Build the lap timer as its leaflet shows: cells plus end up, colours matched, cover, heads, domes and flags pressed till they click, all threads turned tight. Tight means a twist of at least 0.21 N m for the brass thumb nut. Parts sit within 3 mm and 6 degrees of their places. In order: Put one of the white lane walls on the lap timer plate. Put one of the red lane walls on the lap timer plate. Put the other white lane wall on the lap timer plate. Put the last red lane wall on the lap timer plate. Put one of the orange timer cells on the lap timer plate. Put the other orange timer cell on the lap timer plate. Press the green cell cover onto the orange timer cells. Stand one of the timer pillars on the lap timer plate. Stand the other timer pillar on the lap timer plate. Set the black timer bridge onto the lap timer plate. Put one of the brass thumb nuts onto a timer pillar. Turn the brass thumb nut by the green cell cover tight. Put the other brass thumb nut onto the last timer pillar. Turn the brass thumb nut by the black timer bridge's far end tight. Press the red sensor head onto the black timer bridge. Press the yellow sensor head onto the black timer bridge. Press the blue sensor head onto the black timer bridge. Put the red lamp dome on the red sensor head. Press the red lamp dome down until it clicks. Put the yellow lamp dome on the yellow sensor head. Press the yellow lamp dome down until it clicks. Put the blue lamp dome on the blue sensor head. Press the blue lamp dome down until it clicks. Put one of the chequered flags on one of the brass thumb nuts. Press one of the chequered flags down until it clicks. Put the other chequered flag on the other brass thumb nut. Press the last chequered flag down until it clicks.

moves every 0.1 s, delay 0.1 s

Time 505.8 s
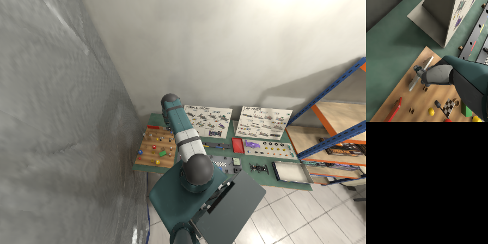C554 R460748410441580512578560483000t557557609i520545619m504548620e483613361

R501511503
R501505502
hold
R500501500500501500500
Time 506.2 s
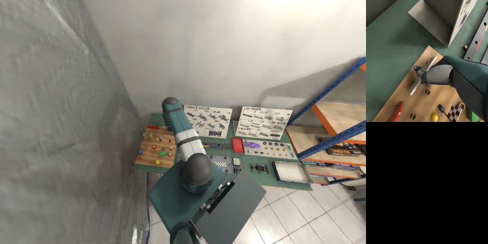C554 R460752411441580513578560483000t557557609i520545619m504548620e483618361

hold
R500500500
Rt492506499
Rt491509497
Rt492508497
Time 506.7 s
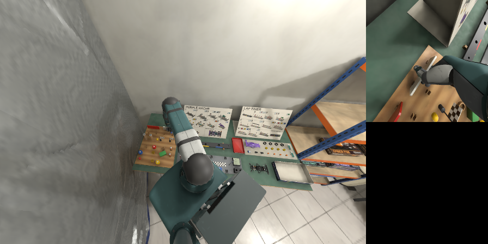C554 R460752411441580513578560482000t555558609i520545619m504548620e483619361

Rt493505498
Rt494503500
Rt494501501
Rt494501502
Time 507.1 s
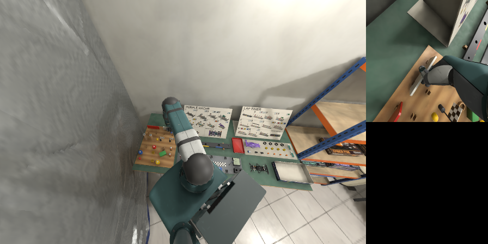C554 R460752411441580513578560483000t545566607i520545619m504548620e483619361

Rt494501501
Rt494502501
Rt494501501
Rt495501501
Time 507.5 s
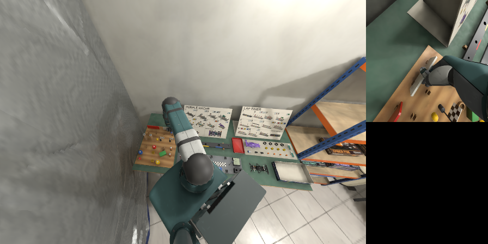C554 R460752412441580513578560482000t541567609i520545619m504548620e483619361

Rt496501501
Rt497501501
R500499500
R500493500
R500485500
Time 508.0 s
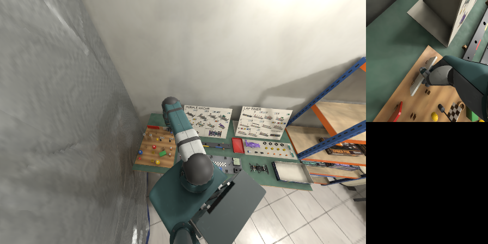C554 R460751411441580513578560482000t542567609i520546620m504548620e483617361

R500471500
R500459499500499500500
R502448496500497500500
R505445491500494500500
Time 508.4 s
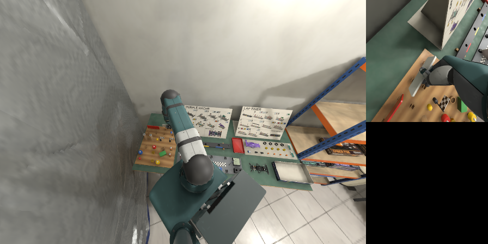C554 R460737411441580513578560484000t542567610i520546620m504548620e484606360

R513459477500486500500
R520479464500479500500
R523495458500475500500
R524503458500474500500
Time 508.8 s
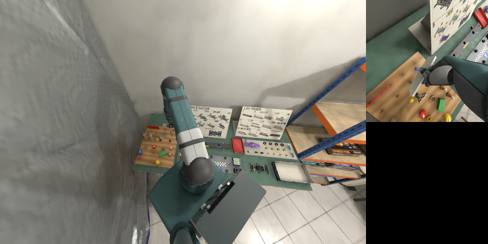C554 R466722399440580499580560503000t542567610i520546620m504548620e487586356

R527506459500475500500
R530506461500476500500
R534506463500477500500
R536505467501479499500
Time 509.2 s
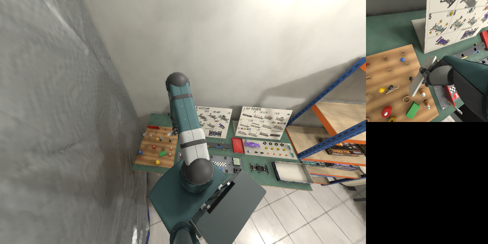C554 R479725380444580478573560533000t542567610i520546620m504548620e493581356

R539506470501481499500
R542506473500482499500
R544506474500483499500
R544506474500484499500
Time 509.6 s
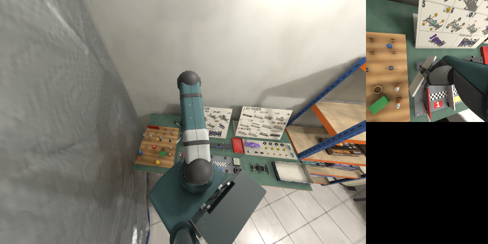C554 R497727367454581464561559553000t542567610i520546620m504548620e505580358

R544506474500486499500
R543506474501486499500
R543506474501487499500
R544507474500488498500
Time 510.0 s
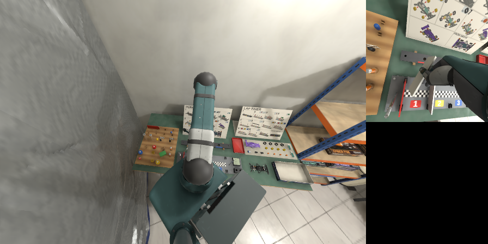C554 R517730355464582455549557566000t542567610i520546620m504548620e522582358

R545507474500488498500
R544506474500488498500
R544505474500489498500
R544506473500489498500
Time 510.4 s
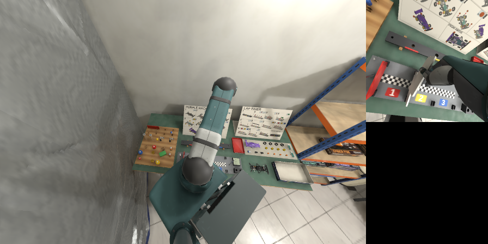C554 R537733343474583450538556574000t542567610i520546620m504548620e543585354

R544506474500489498500
R543507474499489498500
R539512476499489498500
R533517480499491498500
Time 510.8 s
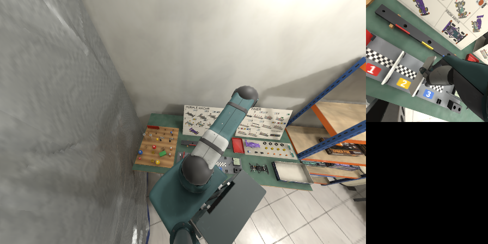C554 R556736332485583446527556579000t542567610i520546620m504548620e563588343

R520519488500495499500
R507517496500498499500
R501510500
hold
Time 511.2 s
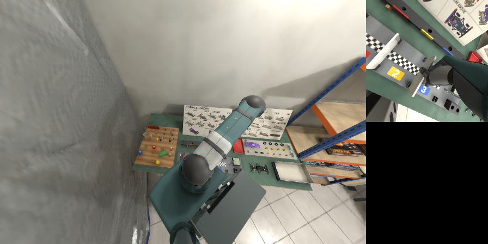C554 R563744327489583445522556580000t542567610i520546620m504548620e572596338

hold
hold
R500500500
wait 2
R500502499501500499500
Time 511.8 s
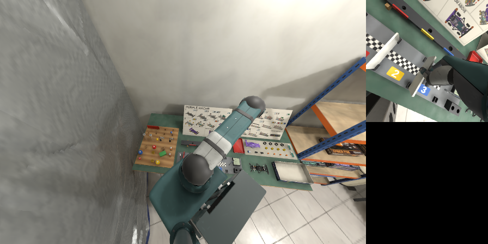C554 R563744327490583445522555580000t542567610i520546620m504548620e572597338

R500504499502501498500
R499507499502502498500
R499509499
R500508500501500499500
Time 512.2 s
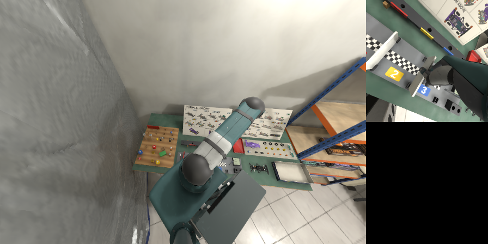C554 R563746327491585447524553581000t542567610i520546620m504548620e573599338

R500507500
R499505498
R500502497
R500502498
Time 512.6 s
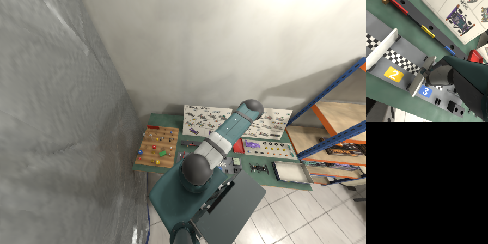C554 R563749327491585448525552581000t542567610i520546620m504548620e574602338

R500504500
R500505502
R500505503
R500503502
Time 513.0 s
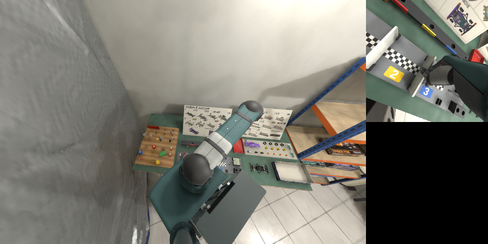C554 R563751327491585448525552581000t542567610i520546620m504548620e574604338

hold
hold
Rt504491505
Rt504490506i500498500
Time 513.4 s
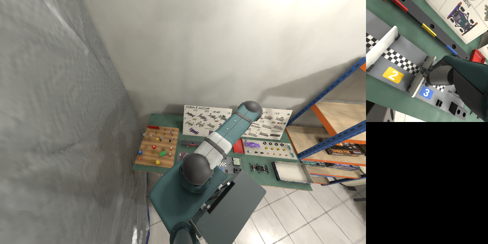C554 R563752327491585448525552582000t542566610i520546620m504548620e574604339

Rt504490505i500498500
Rt504493503
Rt502500499i500500499
Rt499502498i500501500
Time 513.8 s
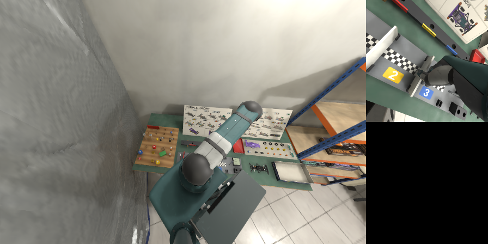C554 R563752327491585448525552582000t548556615i520544619m504548620e574604339

Rt499501498
hold
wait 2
R501493500500501500500t507500497
R501485500
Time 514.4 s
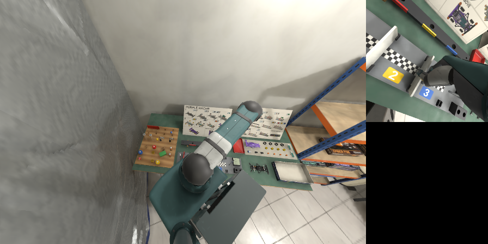C554 R563751327491585448525552581000t547556613i520545620m504548620e574604339

R498475501500501500500t506501497
R493469504500502501500t505501498
R478478513500504502500
R463491523501507502500
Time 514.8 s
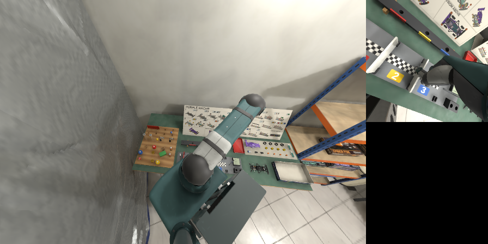C554 R561740329489585449527552581000t556557610i520545620m504548620e571594338

R457497528501508503500
R455499529500508503500
R455499528500508503500
R454498528500508503500
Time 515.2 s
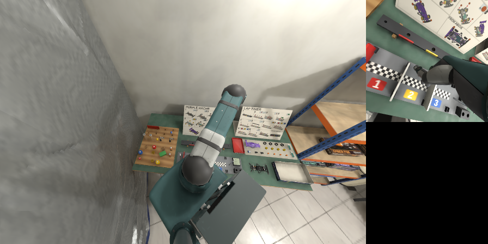C554 R542739341480585451534553578000t557558609i520545620m504548620e554592351

R454498529500509502500
R454499530500509502500
R455499529500510502500
R455498528500511502500
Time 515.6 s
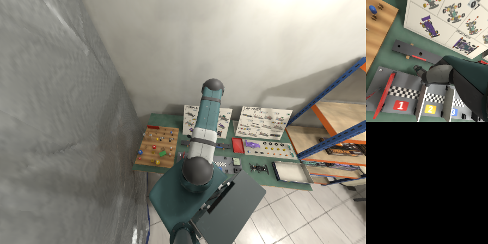C554 R522738353470584454542554573000t557558609i520545620m504548620e533591359

R455498528500511502500
R455498528499512502500
R455498528499513502500
R455499528499514502500
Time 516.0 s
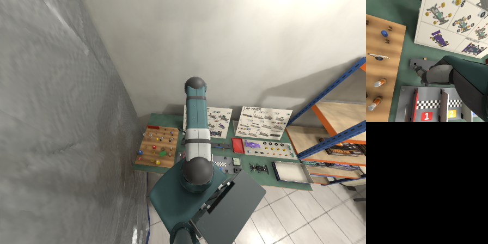C554 R502737366460582459552557564000t557558609i520545620m504548620e513590362

R455499527499515501500
R456498527499516501500
R456498528499516501500
R456498528499517501500
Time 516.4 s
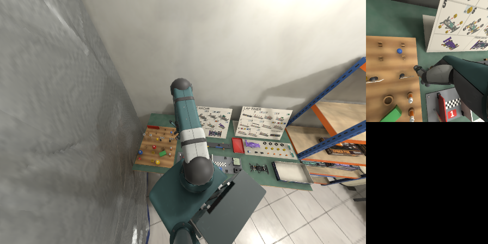C554 R482737379450581468564559549000t557558609i520545620m504548620e497591361

R456498527500517501500
R455498527499518501500
R456498527499519501500
R456498527499519500500
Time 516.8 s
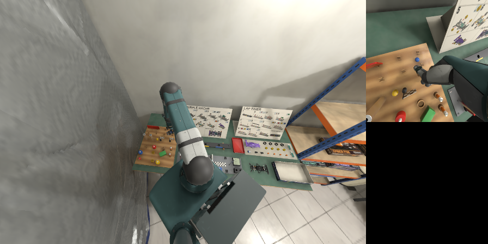C554 R462736391443580481574560529000t557558609i520545620m504548620e485594358

R455499527499519500500
R455498527500519500500
R455498526500520500500
R456499526499520500500
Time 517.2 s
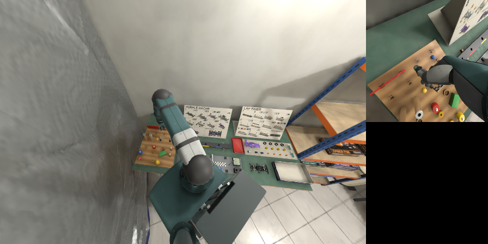C554 R442735404440580497579561505000t557558609i520545620m504548620e475602356

R460505524499519500500
R467512520500516500500
R480516512501510500500
R492516505
